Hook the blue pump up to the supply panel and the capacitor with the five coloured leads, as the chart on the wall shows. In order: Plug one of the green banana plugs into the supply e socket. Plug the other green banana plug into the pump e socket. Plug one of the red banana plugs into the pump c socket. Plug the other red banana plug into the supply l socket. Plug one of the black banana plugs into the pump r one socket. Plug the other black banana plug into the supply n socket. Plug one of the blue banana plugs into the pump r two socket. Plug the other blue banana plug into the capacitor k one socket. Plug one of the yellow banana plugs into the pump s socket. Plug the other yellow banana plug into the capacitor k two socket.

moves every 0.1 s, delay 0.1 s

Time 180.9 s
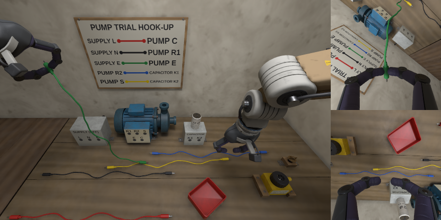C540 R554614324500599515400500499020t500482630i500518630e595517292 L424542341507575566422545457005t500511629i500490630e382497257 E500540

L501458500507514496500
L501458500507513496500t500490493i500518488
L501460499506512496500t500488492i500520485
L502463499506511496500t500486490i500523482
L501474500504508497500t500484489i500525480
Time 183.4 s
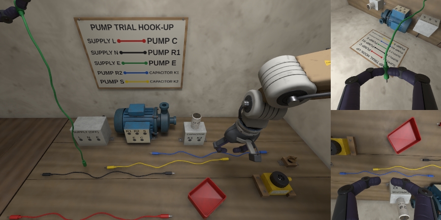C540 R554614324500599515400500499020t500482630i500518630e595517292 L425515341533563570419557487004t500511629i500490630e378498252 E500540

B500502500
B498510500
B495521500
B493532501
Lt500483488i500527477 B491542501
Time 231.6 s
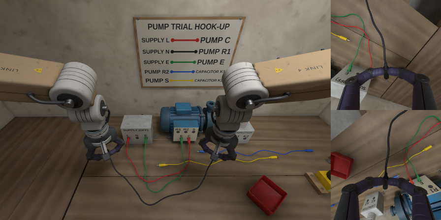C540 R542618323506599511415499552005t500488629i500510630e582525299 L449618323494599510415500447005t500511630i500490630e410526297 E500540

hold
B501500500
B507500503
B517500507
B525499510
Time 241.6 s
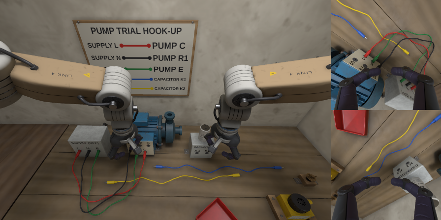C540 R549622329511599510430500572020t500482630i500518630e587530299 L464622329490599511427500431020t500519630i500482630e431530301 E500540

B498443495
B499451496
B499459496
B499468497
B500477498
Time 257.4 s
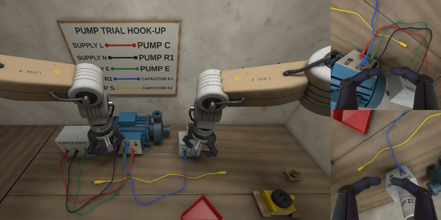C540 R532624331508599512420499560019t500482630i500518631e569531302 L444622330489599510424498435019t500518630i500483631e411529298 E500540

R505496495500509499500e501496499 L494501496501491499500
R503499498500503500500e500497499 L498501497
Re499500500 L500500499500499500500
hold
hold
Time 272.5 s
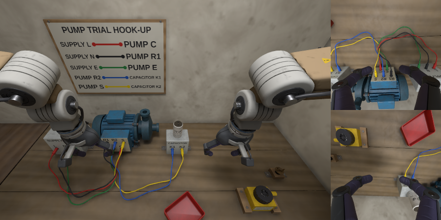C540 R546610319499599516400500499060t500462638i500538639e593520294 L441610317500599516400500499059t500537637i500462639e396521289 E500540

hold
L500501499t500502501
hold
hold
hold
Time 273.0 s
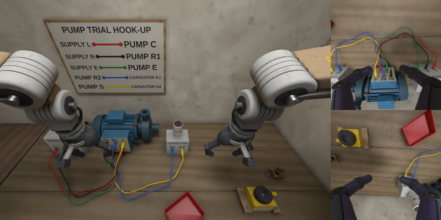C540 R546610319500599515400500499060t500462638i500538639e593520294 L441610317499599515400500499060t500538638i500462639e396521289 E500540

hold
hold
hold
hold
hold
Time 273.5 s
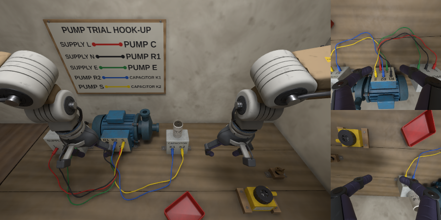C540 R546610319500599515400500499060t500462638i500538639e593520294 L441610318499599515400500499061t500539638i500462639e396521289 E500540

done
